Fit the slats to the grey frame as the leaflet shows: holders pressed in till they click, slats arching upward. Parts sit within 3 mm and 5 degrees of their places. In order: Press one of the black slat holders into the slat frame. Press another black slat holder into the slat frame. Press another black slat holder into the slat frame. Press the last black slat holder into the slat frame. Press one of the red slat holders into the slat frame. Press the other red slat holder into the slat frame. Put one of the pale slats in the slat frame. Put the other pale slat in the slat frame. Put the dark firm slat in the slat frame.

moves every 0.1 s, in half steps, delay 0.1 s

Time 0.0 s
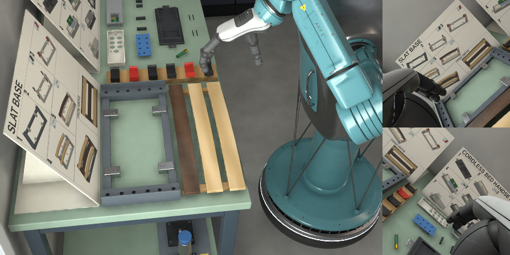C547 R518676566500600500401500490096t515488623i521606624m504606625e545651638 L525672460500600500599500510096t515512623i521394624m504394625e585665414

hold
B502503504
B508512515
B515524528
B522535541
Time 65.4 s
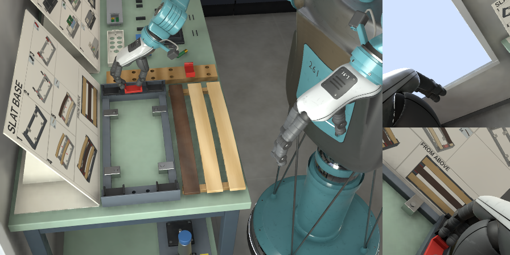C547 R463729506498600499401498488028t515529624i522574626m504570625e510676581 L548642376500600500589500546096t515512623i521394624m504394625e611646358

Rt499492501i500495499
Rm501501502
Rt499492501
R509522502t499488501i499502500m501506502
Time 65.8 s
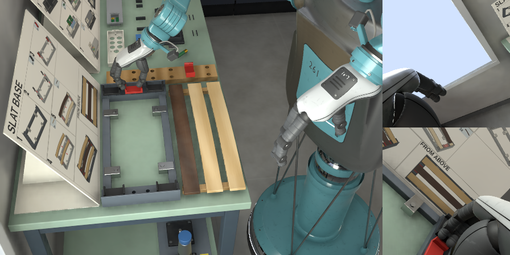C547 R463729506497600499401497488028t516527624i522570625m504569624e510676580 L548642376500600500589500546096t515512623i521394624m504394625e611646358

R509514502t499481500i499509500m501513502
R509502502t499475500i499514500m501518502
R509478502501498496500t499472500i500510500m501517501
R511456503501494498500t499470500i500507500m500513501
R517454510500482500500t500492500m499501500
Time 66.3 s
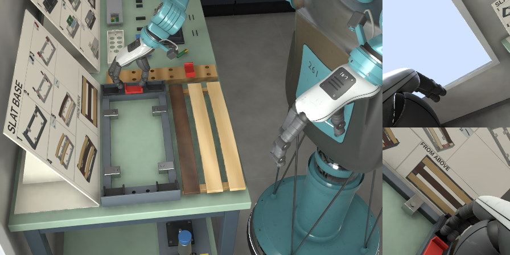C547 R464726507500600500401500487062t515507624i521582625m505586626e510674581 L547642376500600500589500546096t515512623i521394624m504394625e611646358

R528468517500468500500t500507500i500499500m499495499
R541484526500454500500t500512501
R548496530500444500500
R553500533500440500500m500498500
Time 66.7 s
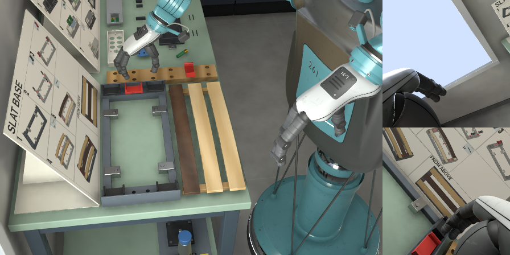C547 R471720511499600500408500461058t515509624i521582625m504583625e519670592 L547642376500600500589500546096t515512623i521394624m504394625e611646358

R553500533499438498500t500502500m500499500
R553500533499438498500
R553502533499438498500
R553502533499438498500
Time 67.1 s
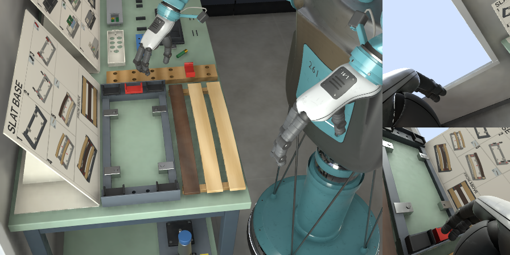C547 R483720518500600500434500425054t515512624i521581625m504581625e532664602 L548642376500600500589500546096t515512623i521394624m504394625e611646358

R553500533500438500500e545486527
R553500533500438500500e539494520
R553502533499438498500
R552502531499438498500
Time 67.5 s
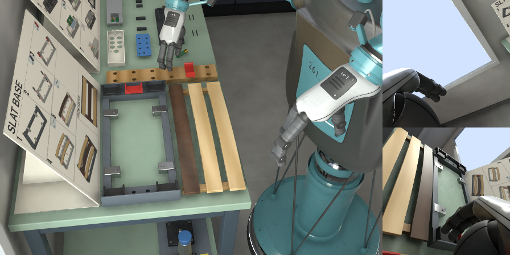C547 R494720525499600500473500404054t515512624i521581625m504581625e541662606 L548642376500600500589500546096t515512623i521394624m504394625e611646358

R550502529499444498500
R536502523501458498500
R523502514501472498500
R510500506501486498500
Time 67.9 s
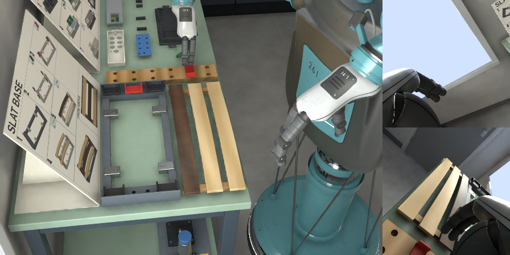C547 R503720530499600499509499400054t515512624i521581625m504581625e543661607 L548642376500600500589500546096t515512623i521394624m504394625e611646358

hold
R500500500
hold
hold
R500508500
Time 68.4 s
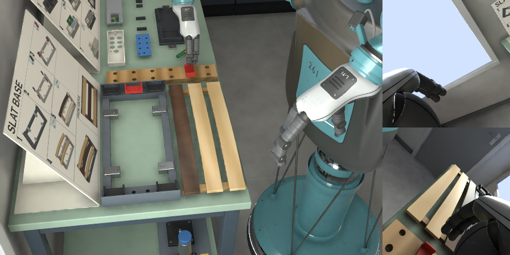C547 R504720530500600500512500401054t515512624i521581625m504581625e543661607 L547642376500600500589500546096t515512623i521394624m504394625e611646358

R500514500
R500526500
R499536498
R500540500
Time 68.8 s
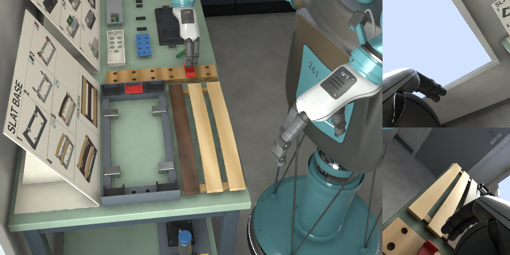C547 R504724530500600500512500401054t515512624i521581625m504581625e542662607 L548642376500600500589500546096t515512623i521394624m504394625e611646358

R500538500
R500530500
R500520500
hold
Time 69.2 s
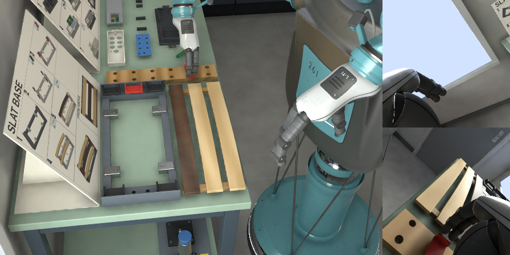C547 R504731530500600500512500401054t515512624i521581625m504581625e540663606 L547642376500600500589500546096t515512623i521394624m504394625e611646358

hold
hold
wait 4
Rt500505500i500494500m500494500
Rt500511500i500489500m500489500
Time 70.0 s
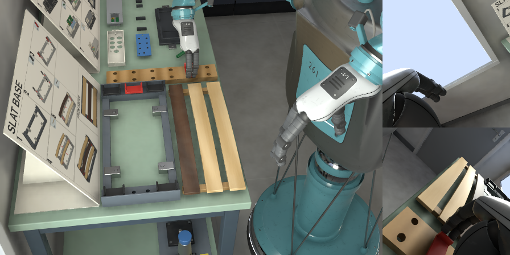C547 R504732530500600500512500401052t515513624i521580625m504580625e540663606 L547642376500600500589500546096t515512623i521394624m504394625e611646358

Rt500511500i500488500m500488500
Rt500502500i500499500m500500499
R500500500t501517497i500490498m500496498
Rt503534490i500480494m500491496
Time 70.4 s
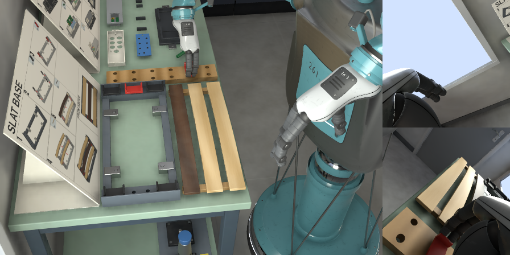C547 R504732530500600500512500401044t515517625i521576626m504576625e540663606 L548642376500600500589500546096t515512623i521394624m504394625e611646358

Rt504541485i499474492m500487496
Rt504539486
R500496500t504541484i499471491m501483495
R500488500t504541485
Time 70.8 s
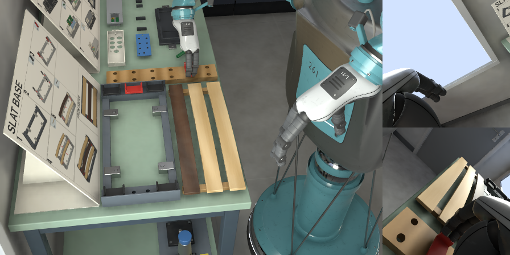C547 R504732530500600500512500401041t515519624i520576625m504576625e540662606 L547642376500600500589500546096t515512623i521394624m504394625e611646358

R500472500
R500458500
R497452490500504500500
R492454473500510500500
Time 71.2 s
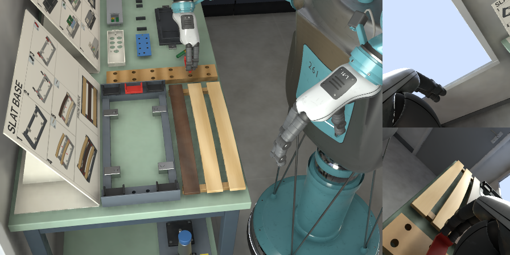C547 R503724529500600500511500401041t515519624i521575625m504576625e542662607 L548642376500600500589500546096t515512623i521394624m504394625e611646358

R487466446502522499500
R478482415502536499500
R473494391500544500500
R470498380498548501500
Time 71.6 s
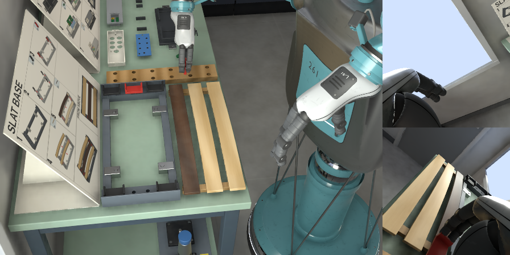C547 R499719513500600501488501401041t515519624i521575625m504576625e530665601 L548642376500600500589500546096t515512623i521394624m504394625e611646358

R469500376498550501500e400530420
R469500376498552501500e402528403
R469498376499552502500e407530385
R471500375499552502500e416530372
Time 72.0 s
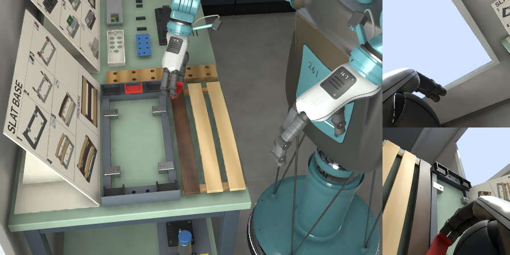C547 R493719487501600501453501412041t515519624i521575625m504576625e510672581 L547642376500600500589500546096t515512623i521394624m504394625e611646358

R469500376499550502500e427524361
R467500376499550502500e443518352
R467502376500552500500e459514347
R469500378501552502500e476508343
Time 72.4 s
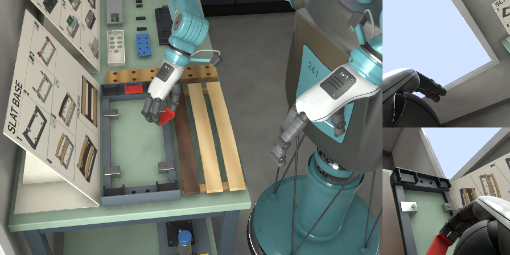C547 R486719461501600500424501435041t515519624i521575625m504576625e497676551 L547642376500600500589500546096t515512623i521394624m504394625e610646358

R469502378501550502500e493504342
R469502376501550502500e511500341
R469502378501550502500e528496342
R471500383501548502500e544490348
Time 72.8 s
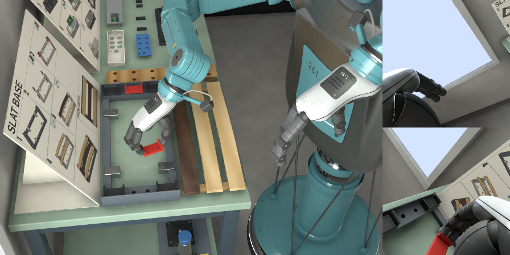C547 R479719435501600500406501466041t515519624i521575625m504576625e498676517 L547642376500600500589500546096t515512623i521394624m504394625e611646358

R475502405501540502500
R484502436501528502500
R490500465499516504500
hold
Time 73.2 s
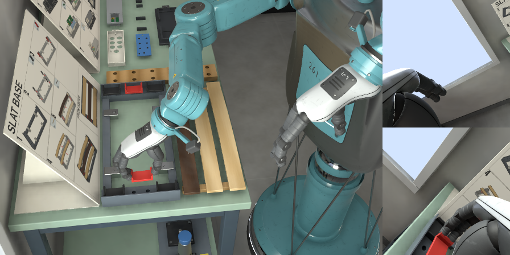C547 R476719420501600500401501487041t515519624i521575625m504576625e507674497 L548642376500600500589500546096t515512623i521394624m504394625e611646358

R498502499
hold
hold
hold
hold
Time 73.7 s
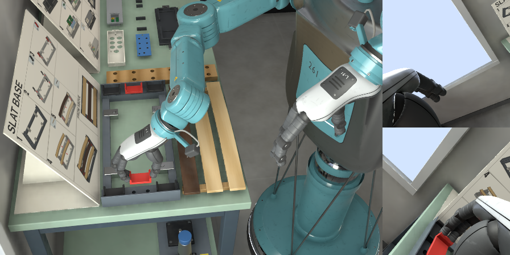C547 R475719420500600500401500488041t515519624i521575625m504576625e507674496 L547642376500600500589500546096t515512623i521394624m504394625e611646358

R498514501
R498528501
R498534499
R499530498499500498500
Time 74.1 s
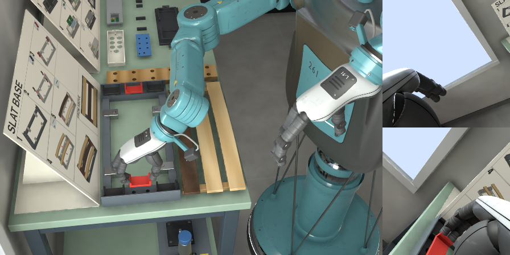C547 R475724420500600500401500488041t515519624i521575625m504576625e508676496 L547642376500600500589500546096t515512623i521394624m504394625e611646358

R500524500
R500518500
R500514500
R500512500
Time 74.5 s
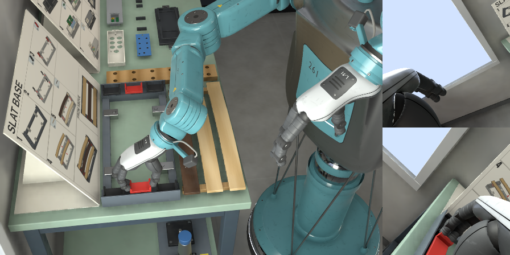C547 R475728420501600500401501488041t515519624i521575625m504576625e508679496 L547642376500600500589500546096t515512623i521394624m504394625e611646358

R500512500
R501514502
R501512502t505542484m500484496
hold
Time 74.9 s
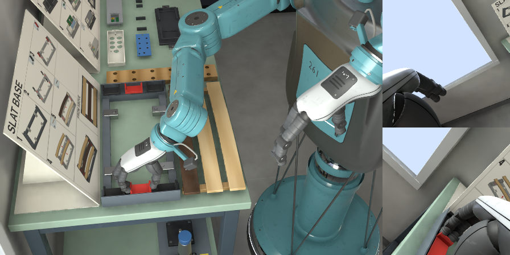C547 R475729420500600499401500488041t515519624i521575625m504576625e509680496 L548642376500600500589500546096t515512623i521394624m504394625e611646358

hold
R500504500t502522495i500485497m500492498
R500500500502500499500t500499500i500499500m501500500
Ri500501500m500501500
R500498500t500499500i500502500m500502500
Rt500498500i500502500m500503500
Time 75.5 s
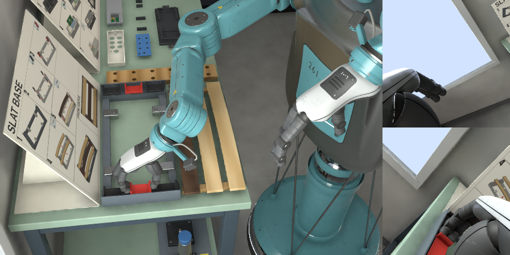C547 R475729420500600500401500488044t515517624i521577625m504576625e509679496 L547642376500600500589500546096t515512623i521394624m504394625e611646358

R500494500t500497500i500502500m500503500
R500490500t500491500i500507500m500508500
R500484500i500507500m500509500
Ri500505500m500505500
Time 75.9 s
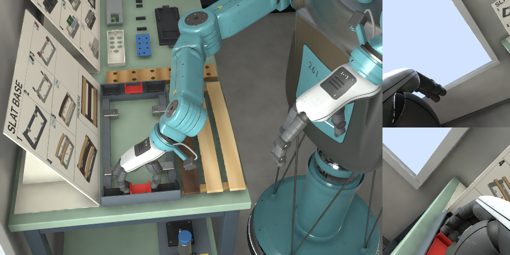C547 R475728420500600500401500488053t515513624i521581625m504582625e508678496 L547642376500600500589500546096t515512623i521394624m504394625e611646358

R500496500t500499500i500499500m500499500
Rt500503500i500497500m500496500
R500500500
hold
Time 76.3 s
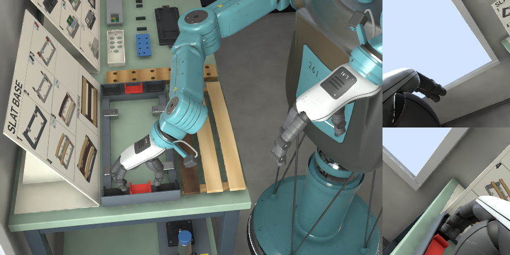C547 R475727420500600500401500488056t515511624i521582625m504582625e508678496 L547642376500600500589500546096t515512623i521394624m504394625e611646358

Rt500505500i500495500m500496500
Rt500510500i500490500m500490500
Rt500511500i500489500m500488500
Rt500504500i500497500m500499500
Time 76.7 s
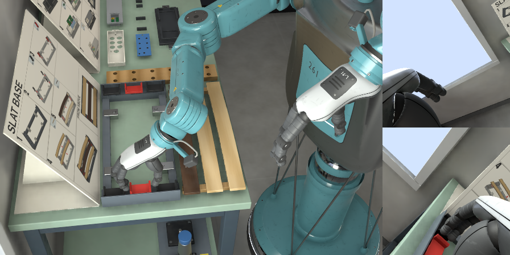C547 R475727420500600500401500488042t515518624i521575626m504576625e508678496 L547642376500600500589500546096t515512623i521394624m504394625e611646358

Rt501516497i500490498m500496499
Rt502529491i499482495m500491497
Rt504540483i499473490m500484495
Rt503528487i499477492m500487496
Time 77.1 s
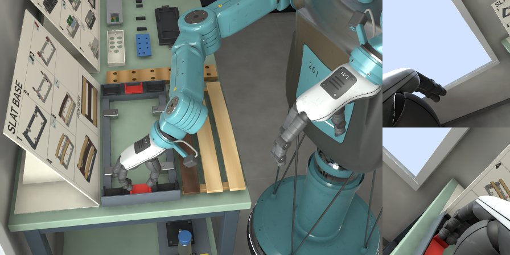C547 R474726420500600500401500488014t516539620i521567624m504570624e508678496 L547642376500600500589500546096t515512623i521394624m504394625e611646358

R508506500t498479507i501505502m500502502
R511512501499498498500i501510503m500507503
R511520501i501511503m500507504
R504522501i501507502m500503502
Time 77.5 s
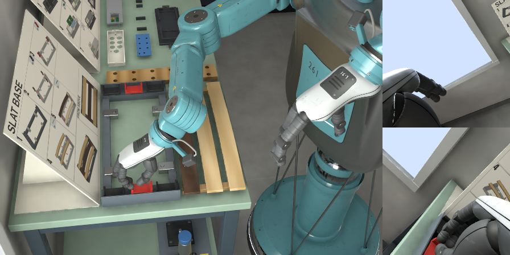C547 R475727420499600499401499487023t515532623i521568625m504571625e508679497 L548642376500600500589500546096t515512623i521394624m504394625e611646358

R502526501i500504501m500500501
R504532501t500495500m500499500
R504534501t500493501i500500499
R506528500t500492501i500499499m500499501e501506498
